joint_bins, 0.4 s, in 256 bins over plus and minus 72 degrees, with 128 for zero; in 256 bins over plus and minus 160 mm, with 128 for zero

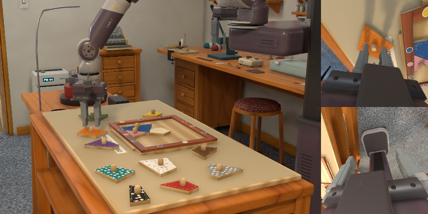R joints -29 19 15 118 0 28 29, 349 -27 1103, 0 0 -100, 0 -100 0, 94. L joints 62 69 16 61 0 34 -106, 293 622 893, 0 0 -100, -70 -72 0, 28. Torso joints 863. Base. Camera -833 1272 1281, 75 -61 -26, -63 -77 0

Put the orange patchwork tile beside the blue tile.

128 128 128 128 128 128 128 255 128 132 127 124 128 128 128 0 128 128 128 128
